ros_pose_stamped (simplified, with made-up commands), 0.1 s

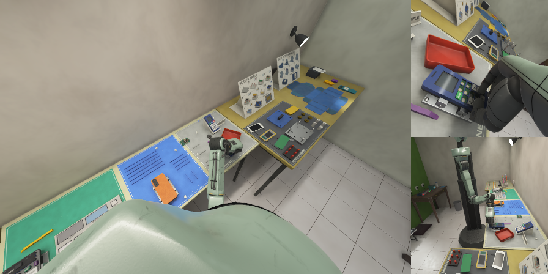R 569 231 41, 10 -2 -99, 95 -29 10, 4, tips 22 40 130, 24 74 132, 8 53 89, -14 49 80. Base. Head 40 52. Camera 85 48 805, 48 40 -78, 64 -76 0
pose: {position: {x: 0.5687, y: 0.2313, z: 0.0411}, orientation: {x: 0.803, y: 0.593, z: 0.034, w: 0.039}}
gripper: {position: 0.0038}
thumb: {thumb_x: 0.0224, thumb_y: 0.0405, thumb_z: 0.1298}
index: {index_x: 0.0236, index_y: 0.0741, index_z: 0.1315}
middle: {middle_x: 0.0083, middle_y: 0.0527, middle_z: 0.0891}
ring: {ring_x: -0.0135, ring_y: 0.0485, ring_z: 0.0798}
base: {forward: 0.0000, left: 0.0000, turn_left: 0.000}
head: {pan: 0.701, tilt: 0.901}

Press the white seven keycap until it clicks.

pose: {position: {x: 0.5591, y: 0.2441, z: 0.0570}, orientation: {x: 0.798, y: 0.601, z: 0.030, w: 0.039}}
gripper: {position: 0.0064}
thumb: {thumb_x: 0.0245, thumb_y: 0.0376, thumb_z: 0.1335}
index: {index_x: 0.0232, index_y: 0.0735, index_z: 0.1307}
middle: {middle_x: 0.0082, middle_y: 0.0527, middle_z: 0.0892}
ring: {ring_x: -0.0135, ring_y: 0.0485, ring_z: 0.0792}
base: {forward: 0.0001, left: 0.0000, turn_left: 0.000}
